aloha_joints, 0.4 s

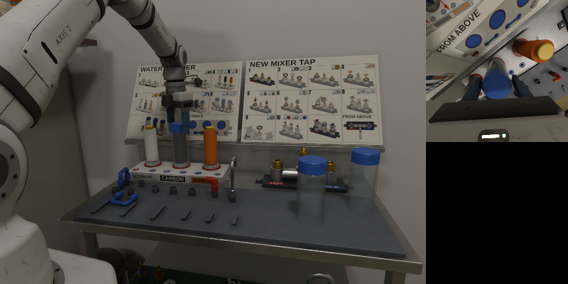R joints -6 45 71 0 64 -146, 715 74 158, 0 0 -100, -46 -89 0, 67. Torso joints 508. Camera -92 -338 343, 91 33 -25, 33 -94 -4
[-0.113, 0.793, 1.239, -0.004, 1.112, -2.543, 0.61, 0.508]

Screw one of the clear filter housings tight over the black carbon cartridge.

[-0.111, 0.795, 1.235, 0.005, 1.113, -2.897, 0.42, 0.508]
